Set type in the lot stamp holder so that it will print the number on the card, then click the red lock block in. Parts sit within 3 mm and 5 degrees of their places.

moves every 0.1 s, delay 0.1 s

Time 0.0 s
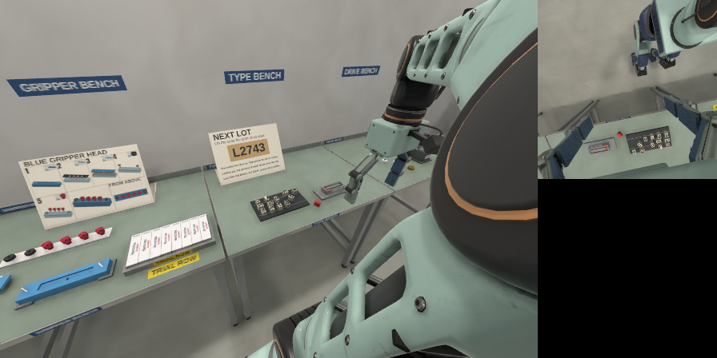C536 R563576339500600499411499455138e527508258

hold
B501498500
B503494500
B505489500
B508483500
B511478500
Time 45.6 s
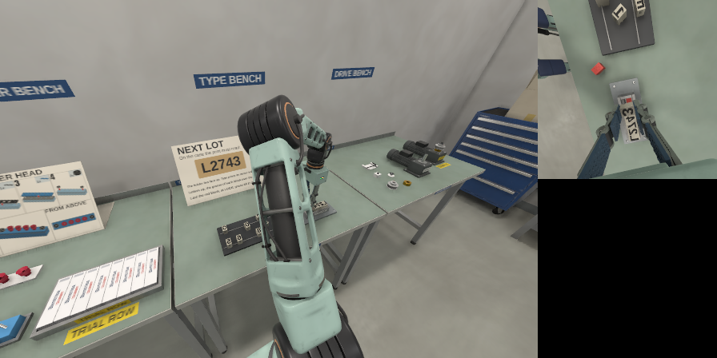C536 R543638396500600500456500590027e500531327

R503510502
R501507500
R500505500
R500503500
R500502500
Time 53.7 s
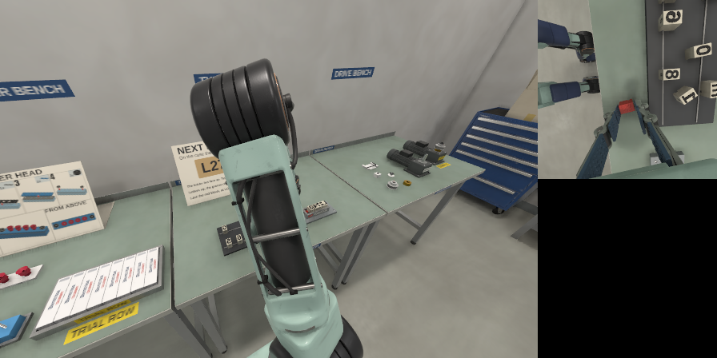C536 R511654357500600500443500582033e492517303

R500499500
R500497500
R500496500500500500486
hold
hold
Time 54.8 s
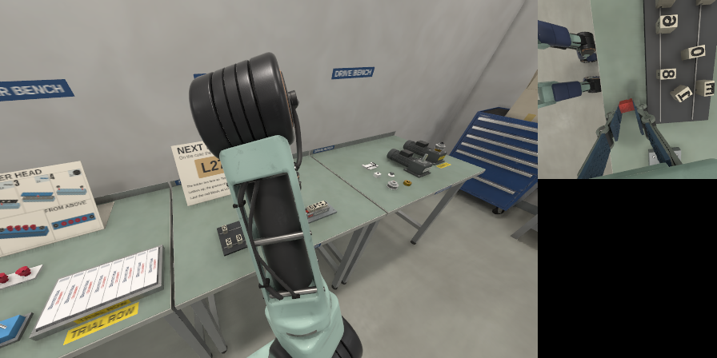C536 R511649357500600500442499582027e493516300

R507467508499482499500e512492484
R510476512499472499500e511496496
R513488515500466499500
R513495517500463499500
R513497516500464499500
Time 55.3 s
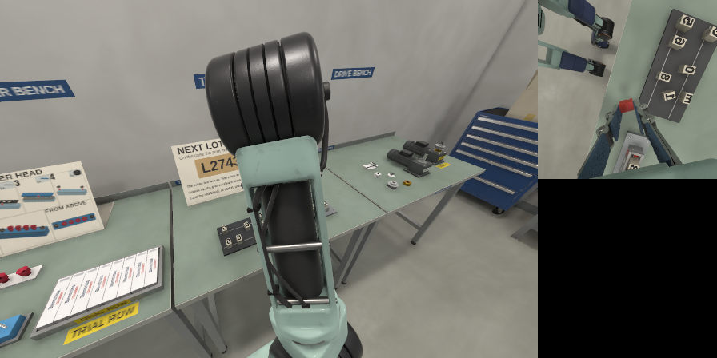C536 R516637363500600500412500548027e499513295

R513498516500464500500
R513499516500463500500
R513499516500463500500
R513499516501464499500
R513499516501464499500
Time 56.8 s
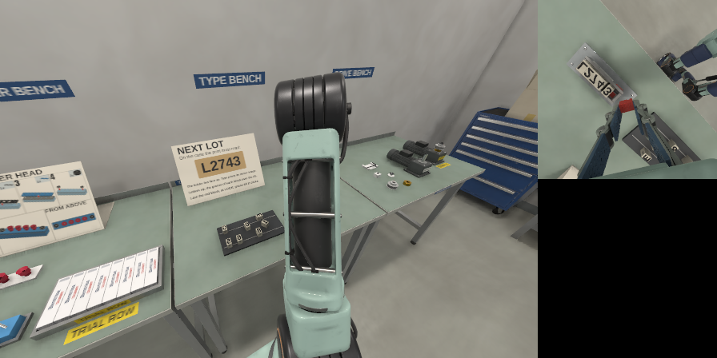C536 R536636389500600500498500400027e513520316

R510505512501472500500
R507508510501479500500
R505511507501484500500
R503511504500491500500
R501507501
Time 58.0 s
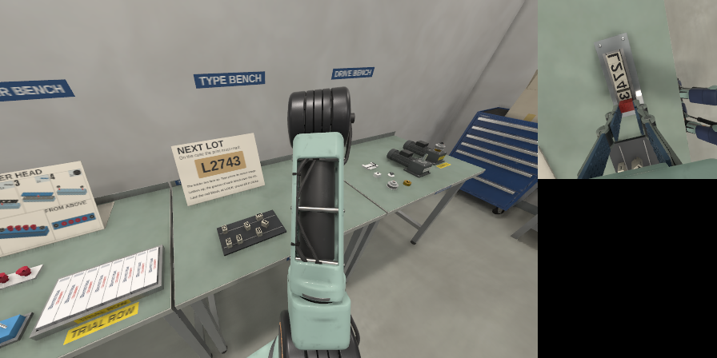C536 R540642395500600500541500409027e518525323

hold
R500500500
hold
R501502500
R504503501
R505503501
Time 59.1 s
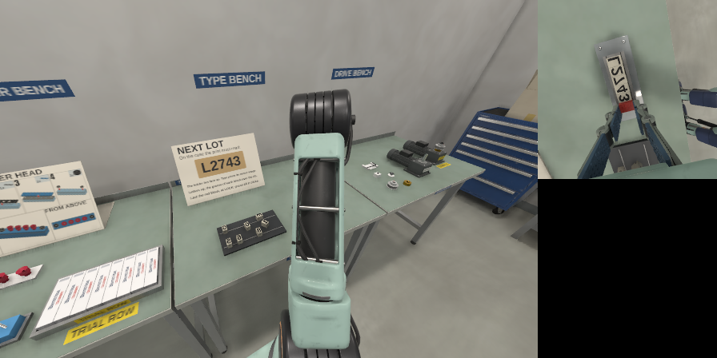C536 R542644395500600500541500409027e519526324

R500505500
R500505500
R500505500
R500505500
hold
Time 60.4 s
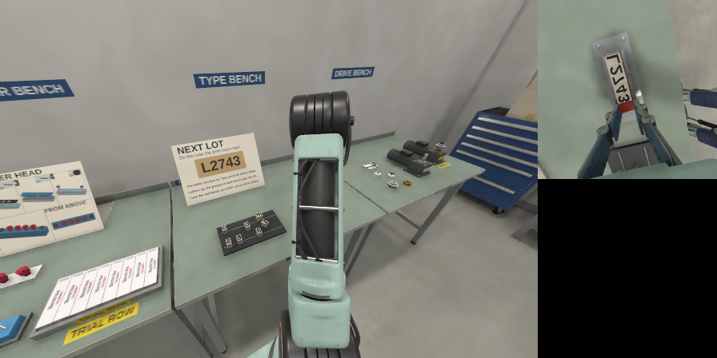C536 R542646395500600500541500409027e519527325

hold
hold
R500500500500500500515
R500500500500500500513
hold
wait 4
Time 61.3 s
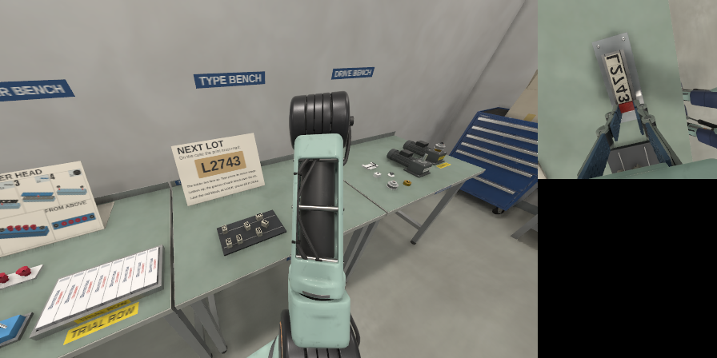C536 R542646395500600500541500409030e519527325

hold
R500495499500500500520
R500482499
R501468498
R503457494
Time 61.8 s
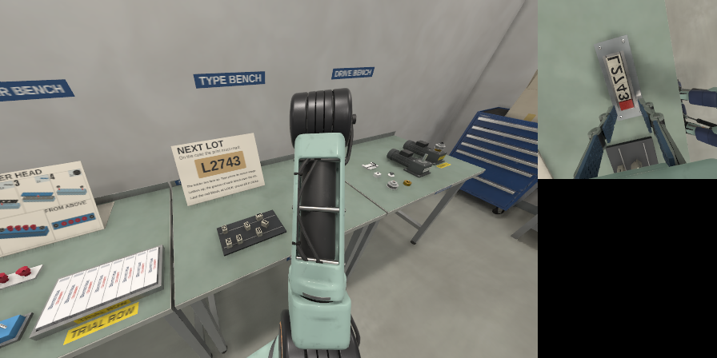C536 R542641395500600500541500409054e519526323

R505452489
R508452483
R509456481
R507467484
R505479490
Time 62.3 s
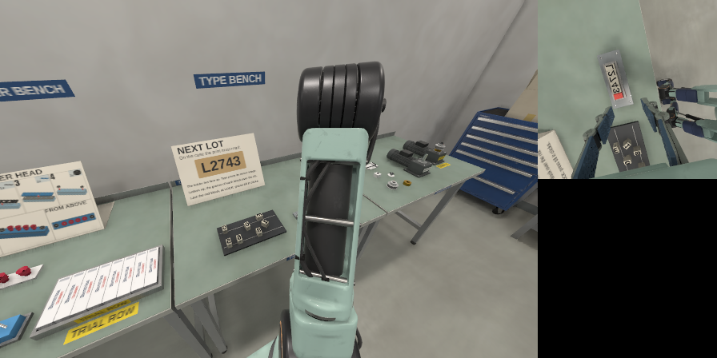C536 R545617388500600501542501409060e519517310

R502491495
hold
R500500500
hold
hold
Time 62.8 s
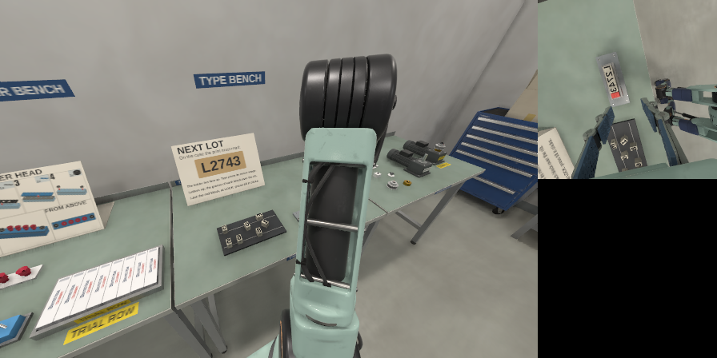C536 R546613386500600500542500409060e520515306

hold
hold
hold
hold
hold
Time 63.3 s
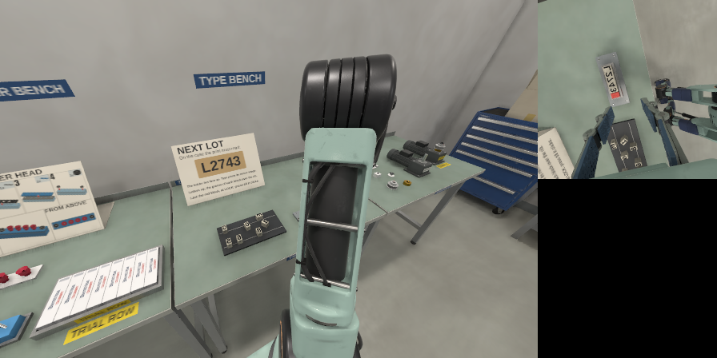C536 R546613386500600500542500409060e520515306

hold
hold
hold
hold
hold
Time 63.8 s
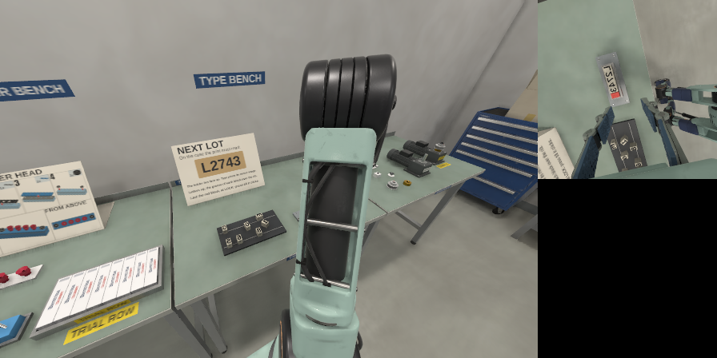C536 R546613386500600500542500409060e520515306

done
